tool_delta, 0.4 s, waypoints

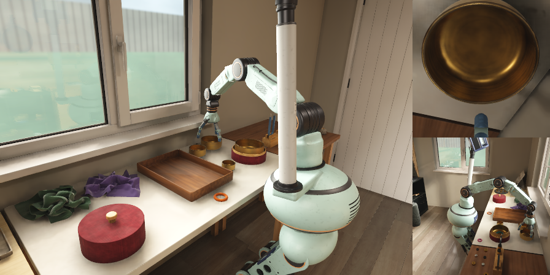R 41 510 1505, 0 100 0, -59 0 81, 141, tips 0 -78 147, 68 39 147, -68 39 147. Base. Camera 586, 1 33 95, 100 -2 0

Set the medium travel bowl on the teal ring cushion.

R500500516500500500501t500499499i500500500m500500500
